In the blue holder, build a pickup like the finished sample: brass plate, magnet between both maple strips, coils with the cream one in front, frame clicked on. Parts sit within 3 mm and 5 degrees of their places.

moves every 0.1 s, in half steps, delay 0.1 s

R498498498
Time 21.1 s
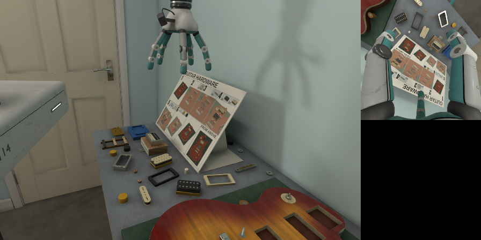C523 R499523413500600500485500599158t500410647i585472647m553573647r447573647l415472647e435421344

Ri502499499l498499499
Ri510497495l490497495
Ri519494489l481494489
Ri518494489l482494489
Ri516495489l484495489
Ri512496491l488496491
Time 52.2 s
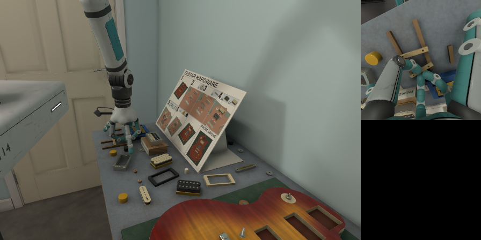C523 R448604439501600501575499566007t500489633i612464630m507509634r493509634l387463629e434453389

Rt500503499i494501505l505502504
Rt500503499l506502505
hold
Ri496502503l504501503
Ri496502503l504501503
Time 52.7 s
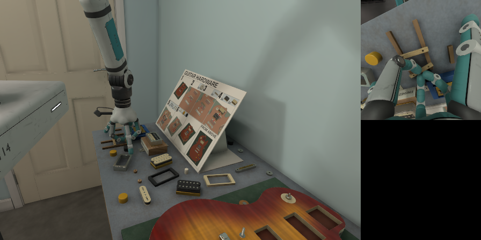C523 R448605439501600500575499566007t500489633i607465634m507509633r493509633l393465634e434453389

Ri496502503l504501503
R500494498
R500488498
R498478498
R498470498
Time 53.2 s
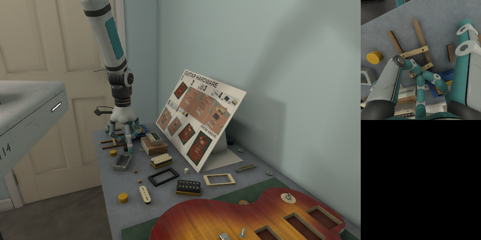C523 R448603439501600500575499566007t500489633i603467637m507509633r493509633l397467637e433453389

R498468498
R500470498
R500480498
R500490498
hold
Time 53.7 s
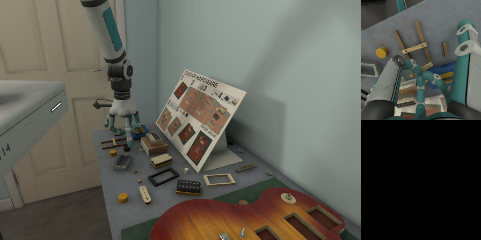C523 R448597439501600501575499566007t500489633i603467637m507509633r493509632l398467637e432448386

hold
R504486506500502500500
R511474517500506500500
R523466536500514502500
R534466555500522502500
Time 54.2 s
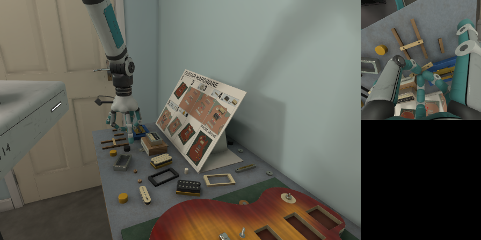C523 R450593442501600500577499563007t500489633i603467637m507509633r493509632l398467637e432447385

R541478570500526500500
R542494572500526500500
R535512557500522500500
R525524536500516500500
R511530517
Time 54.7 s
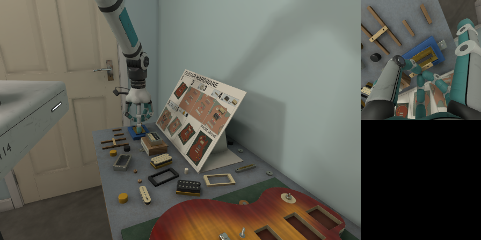C523 R460592458500600499589501545007t500489633i603467637m507509633r493509632l398467637e437455390

R502530504
R498520500t500503497i499500501m498498499r502498499l501500501
hold
hold
Rm498497497
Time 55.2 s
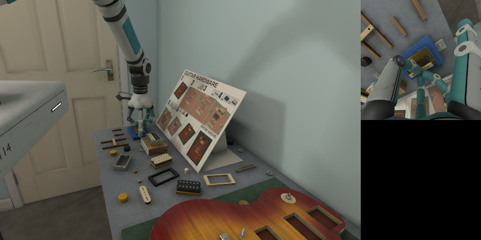C523 R461597460500600500590500544007t500489633i602467638m507509634r493510633l398467638e438461393

hold
hold
R500500498
R500502498
R500506496
